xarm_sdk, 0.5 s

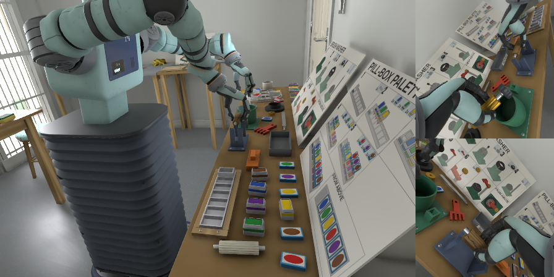R 460 6 91, 0 0 -100, 100 1 0, 17, tips 13 25 104, 17 54 105, 3 54 105. L 458 204 122, 0 -1 -100, -87 50 0, 17, tips 13 -24 104, 18 -54 106, 3 -55 105. Base. Camera 586 -771 386, -26 87 -42, 97 24 -11
right.set_servo_cartesian([460.4, 5.6, 91.0, -179.9, 0.0, 90.3])
right.set_gripper_position(175)
right.move_thumb(13.1, 24.9, 104.1)
right.move_index(17.4, 53.9, 105.4)
right.move_middle(3.5, 54.3, 105.1)
left.set_servo_cartesian([458.4, 204.2, 122.1, -179.8, -0.3, -119.8])
left.set_gripper_position(183)
left.move_thumb(12.6, -24.5, 104.3)
left.move_index(18.0, -54.0, 105.7)
left.move_middle(3.1, -54.9, 105.0)
base.move(0.0, 0.0, 0.0)

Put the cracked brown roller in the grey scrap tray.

right.set_servo_cartesian([483.9, 0.9, 94.0, -179.9, 0.1, 90.2])
right.set_gripper_position(17)
right.move_thumb(14.1, 40.9, 99.1)
right.move_index(17.4, 41.9, 101.4)
right.move_middle(3.7, 47.8, 102.7)
left.set_servo_cartesian([458.6, 204.2, 122.6, -179.8, -0.3, -119.8])
left.set_gripper_position(24)
left.move_thumb(14.1, -38.2, 100.2)
left.move_index(17.5, -43.3, 102.4)
left.move_middle(3.2, -50.8, 103.6)
base.move(0.0, 0.1, 0.0)
